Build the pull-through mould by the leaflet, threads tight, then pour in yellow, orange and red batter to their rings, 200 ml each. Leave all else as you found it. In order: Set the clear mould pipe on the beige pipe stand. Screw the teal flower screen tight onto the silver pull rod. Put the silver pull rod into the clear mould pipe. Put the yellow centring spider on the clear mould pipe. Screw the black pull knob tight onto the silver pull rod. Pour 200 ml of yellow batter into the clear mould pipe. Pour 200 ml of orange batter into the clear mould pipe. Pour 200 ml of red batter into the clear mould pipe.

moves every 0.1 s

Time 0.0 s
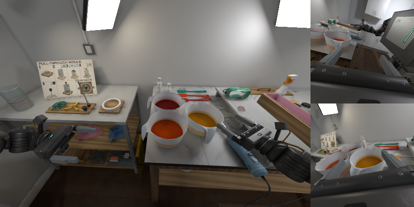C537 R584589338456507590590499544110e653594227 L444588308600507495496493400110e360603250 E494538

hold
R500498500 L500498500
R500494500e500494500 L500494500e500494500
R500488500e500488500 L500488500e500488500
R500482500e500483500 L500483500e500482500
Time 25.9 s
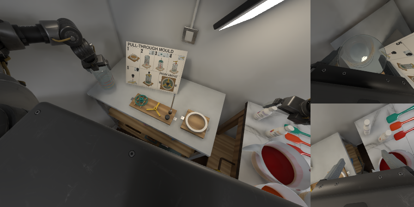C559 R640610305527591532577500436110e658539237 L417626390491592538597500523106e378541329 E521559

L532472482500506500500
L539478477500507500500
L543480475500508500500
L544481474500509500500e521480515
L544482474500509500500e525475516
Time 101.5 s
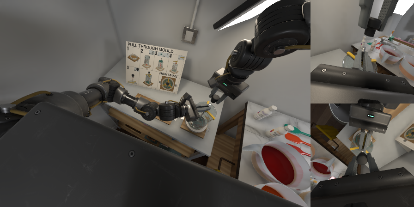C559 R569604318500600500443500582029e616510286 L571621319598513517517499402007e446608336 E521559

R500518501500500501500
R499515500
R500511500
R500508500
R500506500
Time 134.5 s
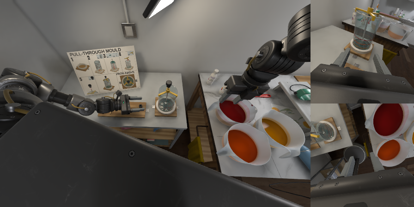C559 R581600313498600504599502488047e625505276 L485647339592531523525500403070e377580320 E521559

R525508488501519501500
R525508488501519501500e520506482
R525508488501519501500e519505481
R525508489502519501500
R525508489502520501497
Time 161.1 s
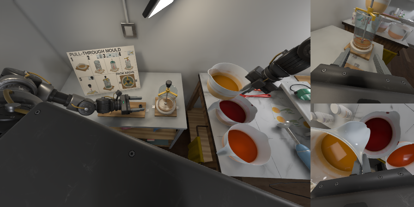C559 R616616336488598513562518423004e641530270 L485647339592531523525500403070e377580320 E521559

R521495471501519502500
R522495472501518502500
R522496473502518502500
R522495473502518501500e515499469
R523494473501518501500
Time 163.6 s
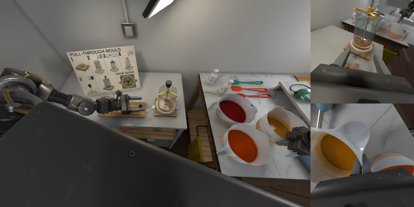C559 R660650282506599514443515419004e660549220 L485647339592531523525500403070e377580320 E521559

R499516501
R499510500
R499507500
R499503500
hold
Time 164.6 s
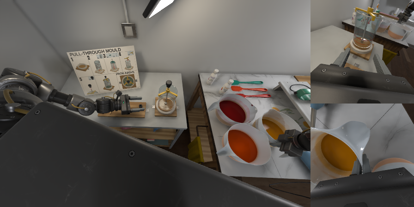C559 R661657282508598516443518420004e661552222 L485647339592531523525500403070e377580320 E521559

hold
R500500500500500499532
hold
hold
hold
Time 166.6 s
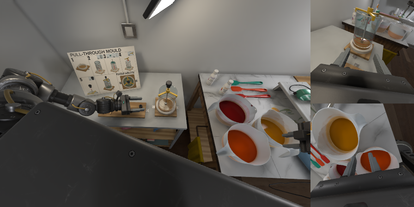C559 R647628280509599513471515406036e661542217 L485648339592531523525500403070e377581320 E521559

R477498503496481499500
R477499503496481498500
R477499504496481498500
R478499504496482499500e496492523
R478499503496482499500
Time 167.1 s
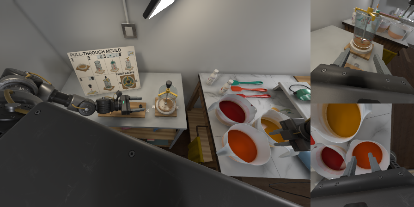C559 R635627282508599508505508400036e660539228 L485648339592531523525500403070e377581320 E521559

R478499503496481499500
R478499504496481499500
R478499504496481498500e493492527
R478499504496482498500e491486529
R478499504496482499500e490487527
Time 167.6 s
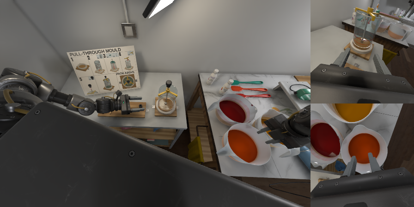C559 R624627284509599504539500408036e656534242 L485647339592531524525500403070e377580320 E521559

R478499503496481499500e489491527
R478499503497481499500
R478499504497482498500
R478500503496482498500
R478499504496481499500
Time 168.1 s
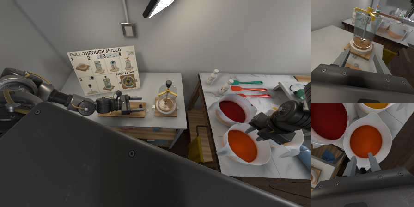C559 R612626285512599501567492426036e649531257 L485647339592531523525500403070e377581320 E521559

R478499504496481499500e480487529
R478499504496482499500e479484529
R479498504496482498500e479489528
R479499503496481498500e481496526
R479501503496481499500e478499526
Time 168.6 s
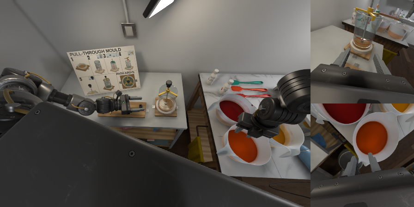C559 R601626287515599498588486454036e639526272 L485647339592531523525500403070e377580320 E521559

R480506503497482499500
R486517502497486499500
R493526501498490499500
R499529500499494500500
R503525499
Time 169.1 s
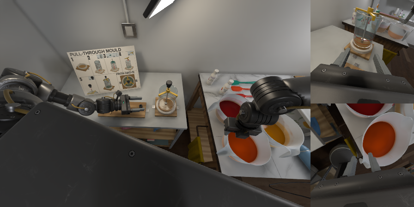C559 R595635288517598497596482477036e632534282 L485647339592531523525500403070e377580320 E521559

R503514499
hold
hold
hold
R500500500
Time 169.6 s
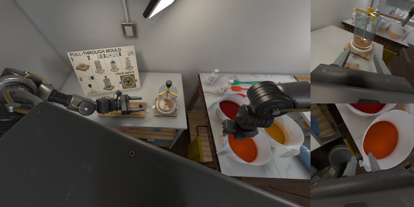C559 R595639288517598497596483477036e633537282 L485647339592531523525500403070e377580320 E521559

hold
R501501500
hold
hold
R500500500
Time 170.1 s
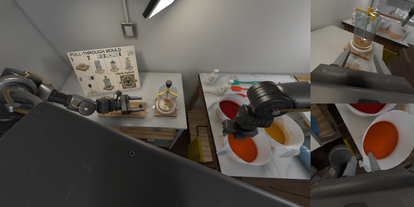C559 R595639288517599497596483477036e633538282 L485647339592531523525500403070e377580320 E521559

hold
hold
R503508499499500500500
R506516497499501499500
R506521497499501499500
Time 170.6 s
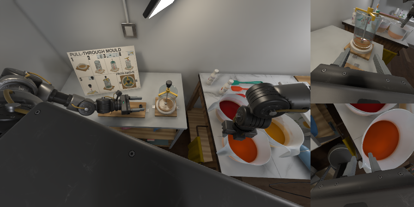C559 R596643288518598496596482476036e633541282 L485647339592531523525500403070e377580320 E521559

R505522498
R505524499e501517500
R504523499
R503521499
R503518499
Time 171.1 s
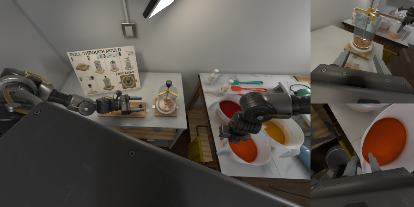C559 R599654287518598495595481476036e634550281 L485647339592531523525500403070e377580320 E521559

R502511499
hold
hold
R500499500500500500464
hold
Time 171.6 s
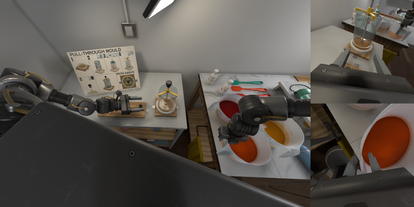C559 R599657287518598495595482476032e634552281 L485647339592531523525500403070e377580320 E521559

R500500500
hold
hold
hold
hold
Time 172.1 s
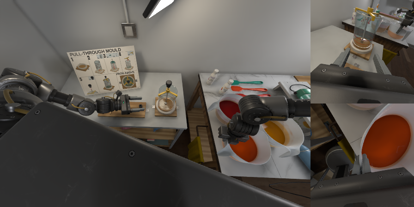C559 R599657287518598496595482476004e634552281 L485647339592531523525500403070e377580320 E521559

hold
R500486500
R500470500
R502454500
R500441500
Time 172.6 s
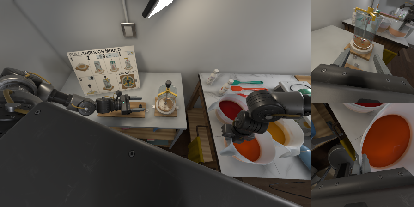C559 R598647287515599496596485476004e636544278 L485647339592531523525500403070e376580320 E521559

R499438500500499497500e494448497
R499441501e493450494
R500447504499504497500e493453493
R500452509499509497500e490459495
R499463515500514497500e488470500
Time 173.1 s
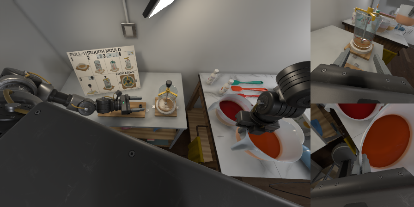C559 R598619289514599494594485470004e636521272 L485647339592531523525500403070e377580320 E521559

R498475519500518497500e484474505
R497486521499520497500e480479511
R497492521499521496500e480488515
R497496521499521495500e483496517
R497499521499521495500e485500517
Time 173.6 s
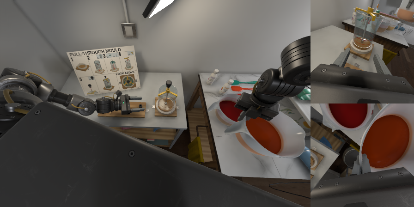C559 R597614299512599489576484437004e631514275 L485647339592531523525500403070e377580320 E521559

R497499521498522496500e488502515
R496499520498522497500e488503514
R496499520498521497500e489503513
R496500520498521497500e489504513
R496499521497521497500e488503513
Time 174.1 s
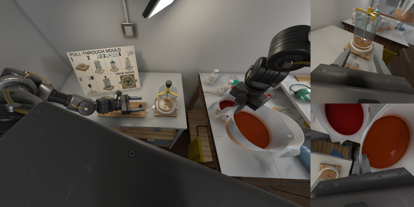C559 R595615311507599486544484412004e627518281 L485647339592531523525500403070e377580320 E521559

R496499521497522497500e488504513
R496499521497521498500e489505512
R496499521498521498500e489505511
R496499520497521498500e489506511
R496499520497522499500e488506511
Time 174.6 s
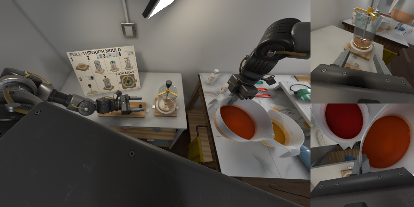C559 R593616323501599484505484401004e623522286 L485647339592531523525500403070e377580320 E521559

R496499520497522499500e488506511
R496500521497521499500e487506511
R495499521497521500500e487507511
R496499520497521500500e488508510
R496499520497521500500e487507510
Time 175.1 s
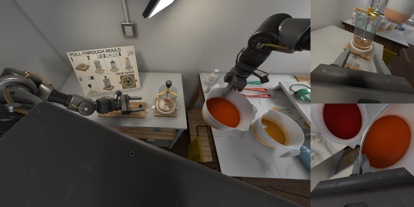C559 R591618335495599486464485408004e618528291 L485647339592531523525500403070e377580320 E521559

R496499520497521500500e485505510
R495499521497522500500e482500510
R496498521497522501500e483503510
R495498520497521501500e484508510
R495499520498521501500e486510509
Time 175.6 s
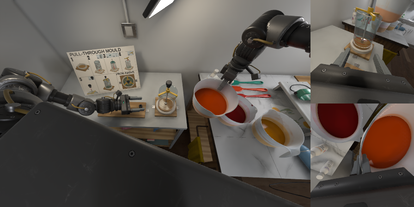C559 R590619347490599489430485430004e611531297 L485647339592531523525500403070e377580320 E521559

R496500521498521502500e486511509
R496499520498521502500e483510510
R496499520498521502500e481510511
R495498521498521502500e480509511
R495498520498521503500e479510511
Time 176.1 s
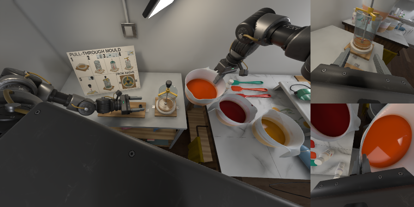C559 R588620359487599495408486464004e601536302 L485647339592531523525500403070e377580319 E521559

R496498519499520502500e478511511
R496497519500520501500e480508509
R494496516501518500500e486504506 Le503497501
R492493510502514498500e499497502
R489489505504511497500e509492497 Le503497501
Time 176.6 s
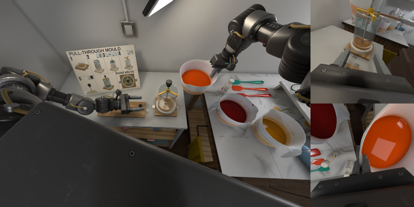C559 R586619369491600503400491498004e592537305 L485645339592531523525500403070e376579319 E521559

R489488498504506495500e519490494
R488482495505501495500e518486493
R488485493505499495500e517488492
R489486494504499496500e513486492
R493490496502500502500e509490495
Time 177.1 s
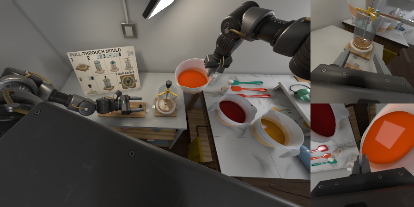C559 R581616368508599513400507503004e596534304 L485648339592531523525500403070e377580320 E521559

Re508496496
R499495500501500505500
hold
hold
R499496498500500504500
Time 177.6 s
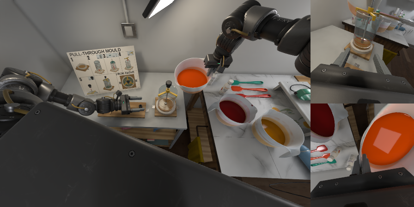C559 R580616368505599513400505503004e597533303 L485648339592531523525500403070e377580320 E521559

hold
R497493499502500502500
R497489499504500500500e503489498
R496486497505500499500e502484498
R495486495504500498500e501483497
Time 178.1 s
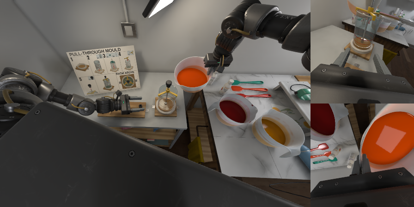C559 R579613367509598517400509504004e597529302 L485647339592531523525500403070e377580320 E521559

R495486495504500498500
R495486495505500498500
R495487496505500498500
R495487496504500498500
R495488497503500498500
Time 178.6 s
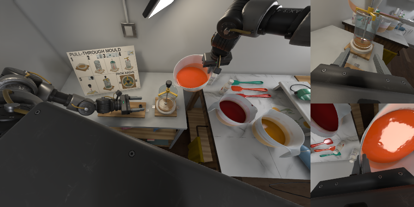C559 R577608366519595524402518505004e596524301 L485647339592531523525500403070e377580320 E521559

R494488498503499498500
R494490496504500499500
R495490496504500499500
R496490496503500499500
R496492497502500500500
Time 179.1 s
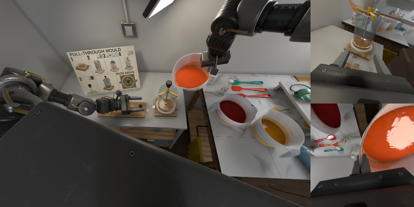C559 R576604365527592529404526506004e594520301 L485647339592531523525500403070e377580320 E521559

R495492497502500500500
R496492497502500500500
R497493498502500501500
R497494497502500501500e494493501
Re495492500
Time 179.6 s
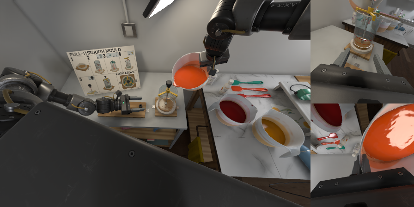C559 R574602364531590532405530507004e591518301 L485647339592531523525500403070e377580320 E521559

hold
hold
hold
hold
R499497499
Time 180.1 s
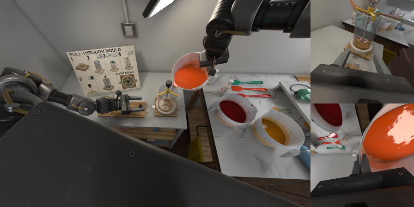C559 R574602364531590532405530507004e591517301 L485647339592531523525500403070e377580320 E521559

hold
R497496498
hold
hold
hold
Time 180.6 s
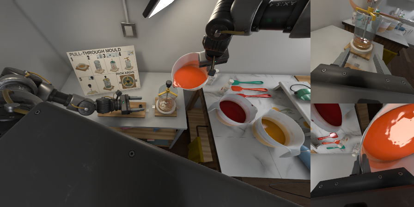C559 R574602364531590532405530507004e591517301 L485647339592531523525500403070e377580320 E521559

hold
hold
R498496499501500502500
hold
hold
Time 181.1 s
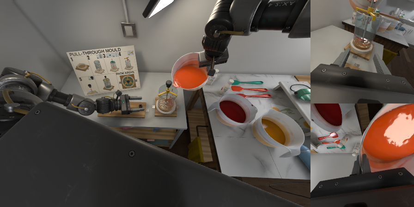C559 R574602364531589532405531507004e590517301 L485647339592531523525500403070e377580320 E521559

hold
R498494497502500502500
hold
R498495498501500502500
R499496499
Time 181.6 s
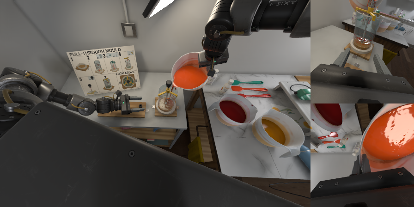C559 R574601364532589533405531507004e590517301 L485647339592531523525500403070e377580320 E521559

hold
hold
hold
hold
hold
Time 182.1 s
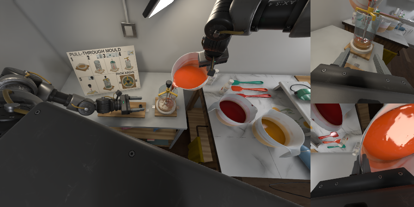C559 R574601364532589533405532507004e590517301 L485647339592531523525500403070e377580320 E521559

hold
R498495498501500502500
R498494498501500501500
hold
R498496499
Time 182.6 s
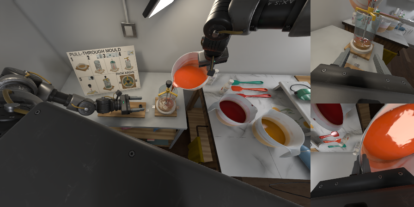C559 R573601364533588533406533507004e589516301 L485647339592531523525500403070e377580320 E521559

hold
hold
hold
hold
hold
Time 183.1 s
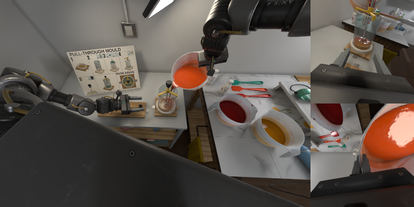C559 R573601364533588533406533507004e589516301 L485647339592531523525500403070e377580320 E521559

hold
hold
R499496498501500502500
R498494498502500501500
hold
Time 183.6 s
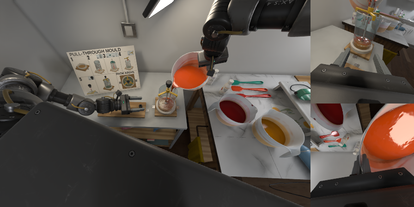C559 R573600364534588534406534508004e589516301 L485647339592531523525500403070e377580320 E521559

R498495498
hold
hold
hold
hold
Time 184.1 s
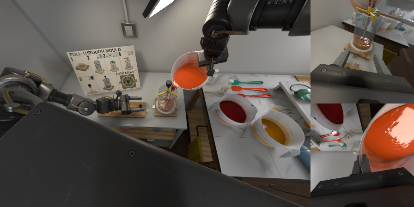C559 R573600364534587534406534508004e589516301 L485647339592531523525500403070e377580320 E521559

hold
hold
hold
hold
R498496499501500502500
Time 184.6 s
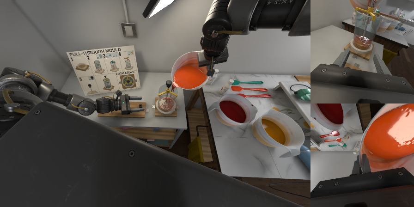C559 R573600364534587534406534508004e589516301 L485647339592531523525500403070e377580320 E521559

hold
hold
R499497498
hold
hold
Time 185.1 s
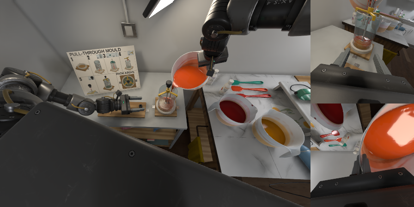C559 R573600364535587535406534508004e589516301 L485647339592531523525500403070e377580320 E521559

hold
hold
hold
hold
R499496499501500502500
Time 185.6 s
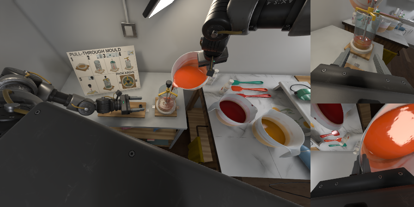C559 R573600364535587535406534508004e589516301 L485647339592531523525500403070e377580320 E521559

R498494499501500501500e494493500
hold
hold
R499497498
hold
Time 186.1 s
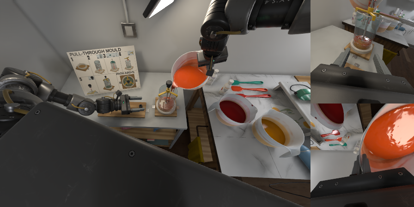C559 R573599364536587535407535508004e587514301 L485647339592531523525500403070e377580320 E521559

hold
hold
hold
hold
hold
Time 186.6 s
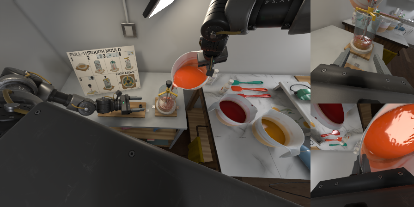C559 R573599364536587535407535508004e587514301 L485647339592531523525500403070e377580320 E521559

hold
hold
R499496498501500502500
R498494498502500501500
hold
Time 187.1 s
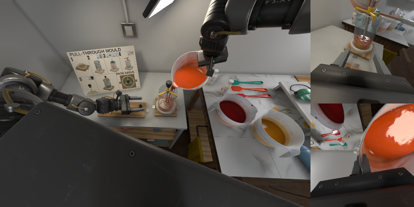C559 R573599363536586535407536508004e587514301 L485647339592531523525500403070e377580320 E521559

R498496498
hold
hold
hold
hold
